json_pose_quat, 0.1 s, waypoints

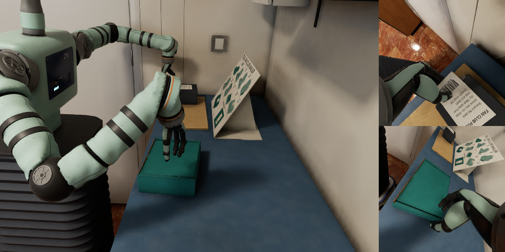R 472 -233 995, -8 -19 -98, 40 89 -21, 37, tips 13 15 104, 18 64 105, 3 64 106. L 404 530 958, 57 3 -82, 82 4 57, 16, tips 13 -23 104, 17 -52 105, 3 -51 105. Base. Camera 533 -883 1382, -2 91 -42, 100 4 2
{"right": {"position": [0.472, -0.233, 0.995], "rotation": [0.021, -0.208, -0.973, 0.102], "gripper": 0.037, "thumb": [0.013, 0.015, 0.104], "index": [0.018, 0.064, 0.105], "middle": [0.003, 0.064, 0.106]}, "left": {"position": [0.404, 0.530, 0.958], "rotation": [0.204, 0.657, 0.693, 0.216], "gripper": 0.016, "thumb": [0.013, -0.023, 0.104], "index": [0.017, -0.052, 0.105], "middle": [0.003, -0.051, 0.105]}, "base": [0.000, 0.000, 0.000]}

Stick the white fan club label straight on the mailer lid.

{"right": {"position": [0.472, -0.233, 0.994], "middle": [0.003, 0.065, 0.105]}, "left": {"position": [0.408, 0.531, 0.965], "rotation": [0.207, 0.655, 0.693, 0.218], "gripper": 0.003, "thumb": [0.012, -0.029, 0.104], "index": [0.017, -0.044, 0.105], "middle": [0.003, -0.043, 0.105]}, "base": [0.000, 0.001, 0.000]}
